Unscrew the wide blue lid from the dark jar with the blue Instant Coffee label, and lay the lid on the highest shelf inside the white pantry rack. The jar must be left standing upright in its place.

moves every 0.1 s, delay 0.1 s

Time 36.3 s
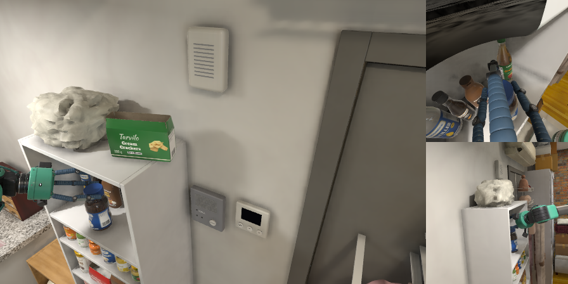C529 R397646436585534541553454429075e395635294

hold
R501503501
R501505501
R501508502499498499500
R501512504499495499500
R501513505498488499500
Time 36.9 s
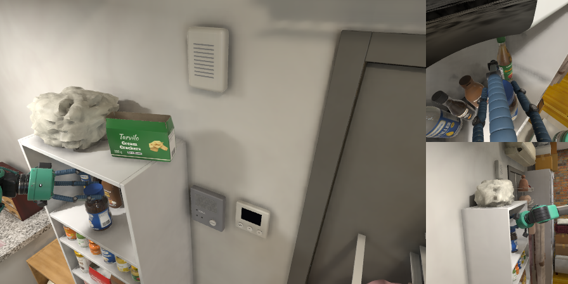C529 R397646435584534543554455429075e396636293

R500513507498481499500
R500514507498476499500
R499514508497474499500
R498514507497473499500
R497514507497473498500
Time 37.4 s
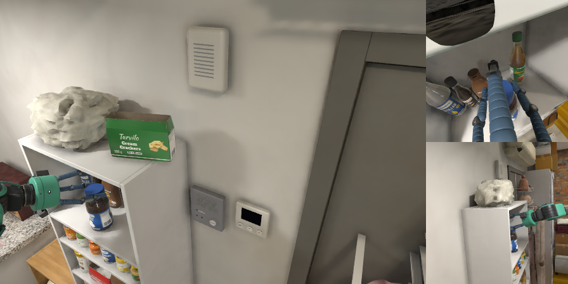C529 R397646436566533568574455450075e405639274

R497514506497473498500
R497515506497474498500
R497514505498478497500
R498514506498483496500
R498515506498485497500
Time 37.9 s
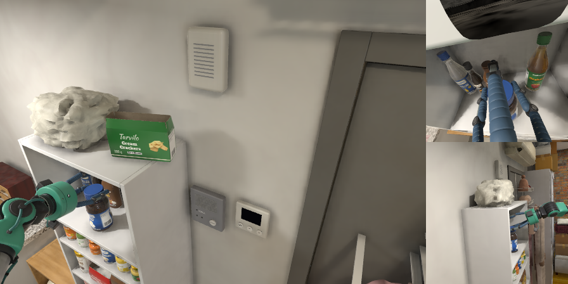C529 R395646437525533591589456492075e403647249

R499515505498486497500
R500515506498488497500
R500515506498490497500
R500515505498490497500
R500515505498490497500
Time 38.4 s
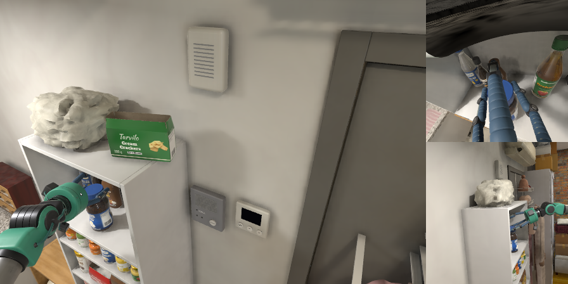C529 R394646437505533594589455511075e390648243

R500515506498489496500
R500514505499488496500
R500514505499488496500
R500513505499487496500
R499510505499488496500
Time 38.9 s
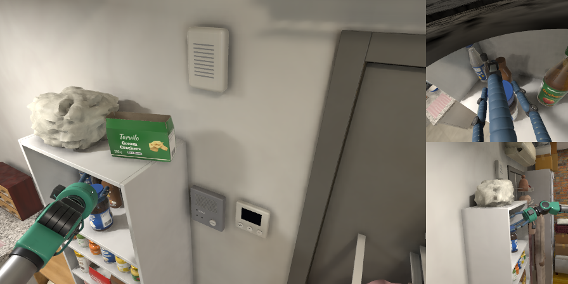C529 R393646437486533593585456529075e378647246

R499506504499490497500
R499500503500494497500
R499493502
R499487500501499499500
R500484499502500501500
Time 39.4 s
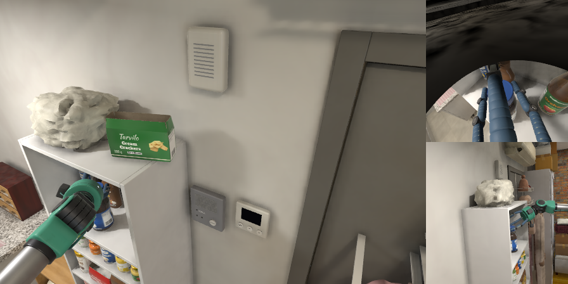C529 R393644438474534590578453541075e373646252

R500487500502500501500
R500491500502500501500
R500495500502500500500
hold
Re499506502
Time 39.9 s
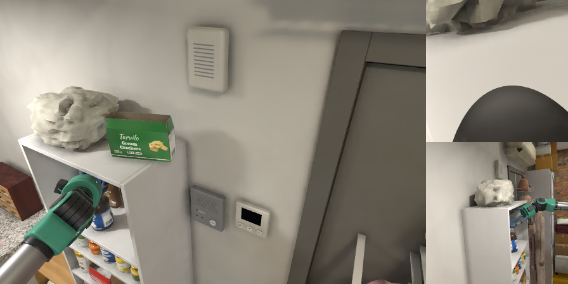C529 R393639438473531591579452539075e373645252

hold
hold
R506499495500503500500
R513500490500507500500
R521499481500512500500
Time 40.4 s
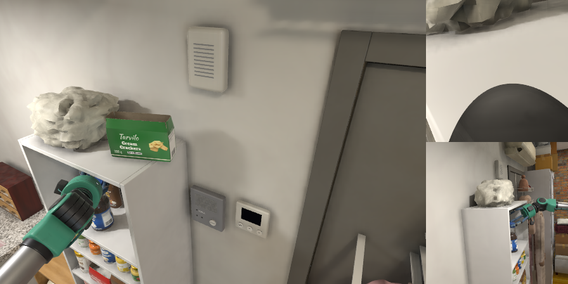C529 R395639436476531592580452537075e372646252

R529500476500517500500
R531501473500519500500
R529504476499519500500
R522508483499517500500
R514510488499515499500
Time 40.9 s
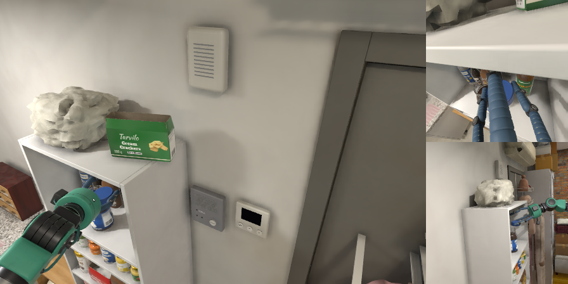C529 R408640425501530595587453514075e368653238

R511512492499513499500
R509513493500512500500
R507515494500512500500
R508515494500512500500
R508522497499512500500
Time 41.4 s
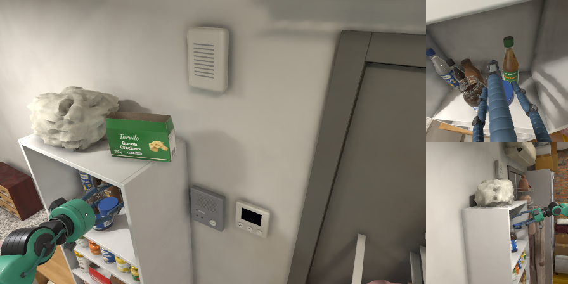C529 R414648420526531592587452491075e381656229

R506534500498512501500
R506542502499512501500
R505546503498511500500
R504545504498508500500
R503542505499505501500
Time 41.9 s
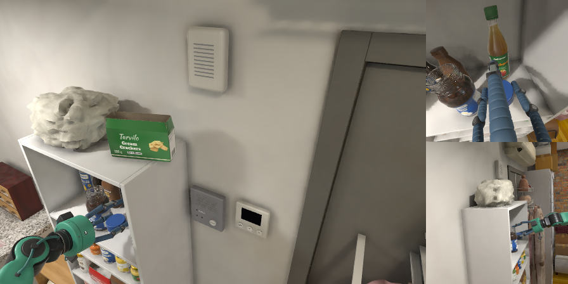C529 R417668420544533583584452474075e397657231

R502532504
R502523503
R501514501
R500507500
R500503500
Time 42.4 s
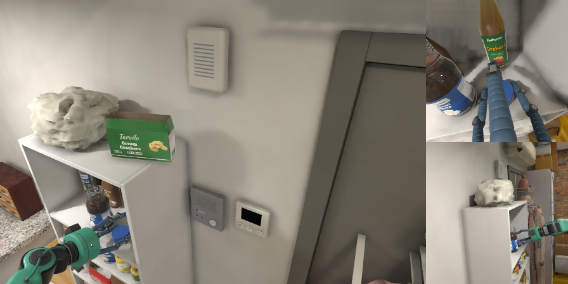C529 R418682422546534582584453472075e398657234

Re501510502
hold
hold
R500500500500500500500
hold
hold
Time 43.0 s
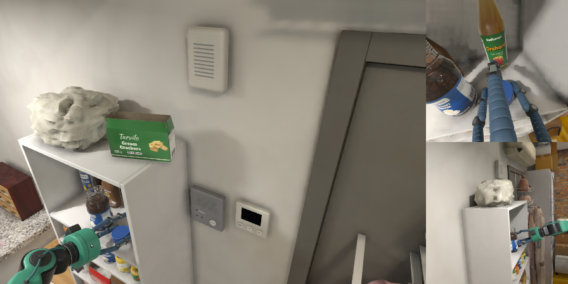C529 R418682422546533582584454471075e398657234

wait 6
R500500500500500500520
hold
hold
hold
hold
hold
R499499499
R498499497499500500500
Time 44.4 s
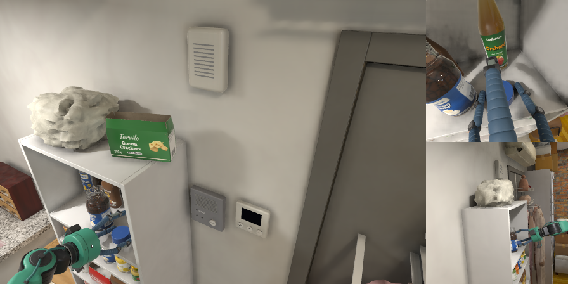C529 R418682422546533582584454471095e398657234

R496499493
R493497487
R490495481500500499500
R487491477
R485489475
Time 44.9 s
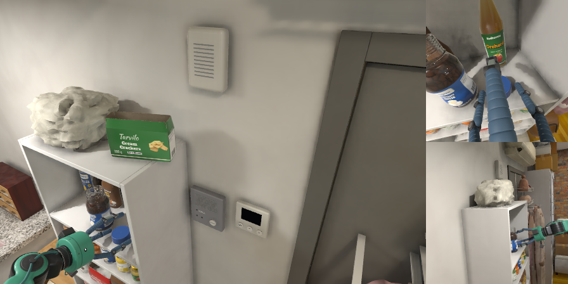C529 R415680416547533582584453472095e404660230

R484485472
R483483471
R484484472
R486486476
R490490483
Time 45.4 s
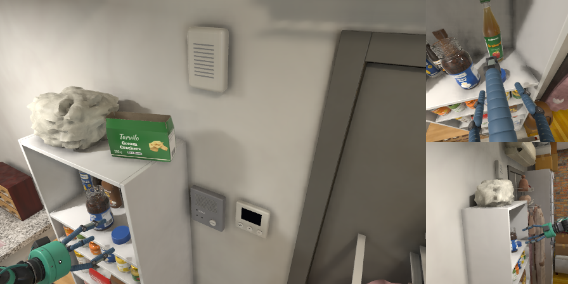C529 R406673401547533582583453472095e429667227

R494494490
hold
hold
hold
hold
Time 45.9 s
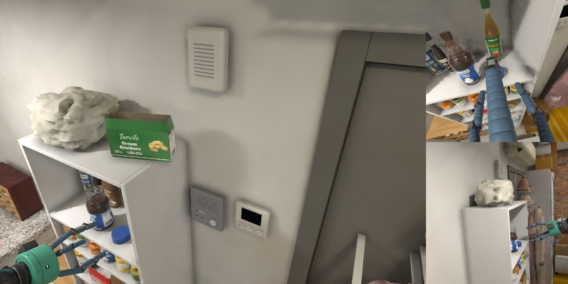C529 R404670396547534582584453472095e439669231

hold
hold
hold
hold
hold
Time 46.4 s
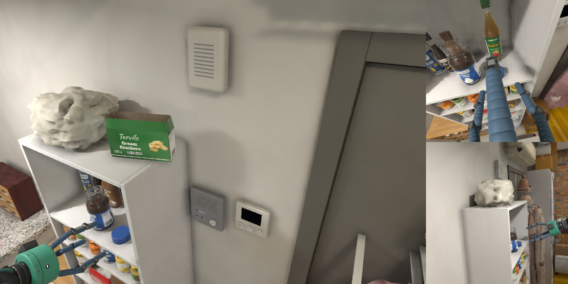C529 R404670396547534582584453472095e439668231

hold
hold
hold
hold
hold
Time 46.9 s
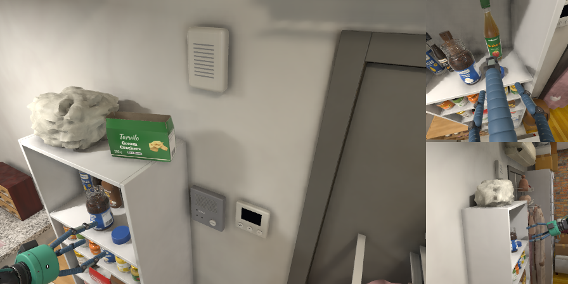C529 R404670396547534582584453472095e439668231

done
